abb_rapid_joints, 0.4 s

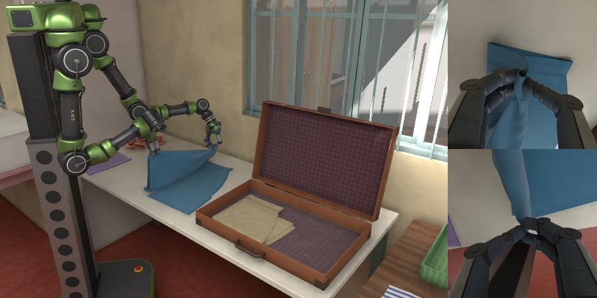R joints -25 -15 127 55 -99 99, 306 18 1017, 5 29 -96, 47 -85 -23, 0, tips 0 -4 141, 12 8 144, -12 5 143. L joints 15 19 72 34 -70 119, 619 308 895, -1 0 -100, 77 -64 0, 0, tips 0 6 141, 12 -10 144, -12 -10 144. Torso joints 748. Base. Camera 423 -1604 1699, 12 91 -39, 99 -14 -2
T_ROB_R: MoveAbsJ [-24.8,-14.8,127.4,54.9,-98.8,99.0], vmax, fine, tool0;
T_ROB_R: g_MoveTo 0.0;
T_ROB_R: Set_thumb [0.0,-4.4,141.1];
T_ROB_R: Set_index [11.5,7.8,144.0];
T_ROB_R: Set_middle [-11.5,5.1,143.2];
T_ROB_L: MoveAbsJ [15.3,19.1,72.4,34.2,-69.9,119.0], vmax, fine, tool0;
T_ROB_L: g_MoveTo 0.0;
T_ROB_L: Set_thumb [0.0,6.1,140.5];
T_ROB_L: Set_index [11.5,-10.4,143.8];
T_ROB_L: Set_middle [-11.5,-10.0,144.2];
Set_torso [747.8];
Set_base [0.0,0.0,0.0];

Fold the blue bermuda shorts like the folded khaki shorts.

T_ROB_R: MoveAbsJ [-18.4,-13.8,123.7,56.7,-102.1,93.4], vmax, fine, tool0;
T_ROB_R: Set_thumb [0.0,16.8,128.0];
T_ROB_R: Set_index [11.5,-11.5,134.6];
T_ROB_R: Set_middle [-11.5,-11.6,134.3];
T_ROB_L: MoveAbsJ [13.0,19.7,71.1,30.2,-68.4,120.7], vmax, fine, tool0;
T_ROB_L: Set_thumb [0.0,-13.8,129.0];
T_ROB_L: Set_index [11.5,7.3,135.5];
T_ROB_L: Set_middle [-11.5,8.6,135.2];
Set_base [0.1,-0.1,0.0];
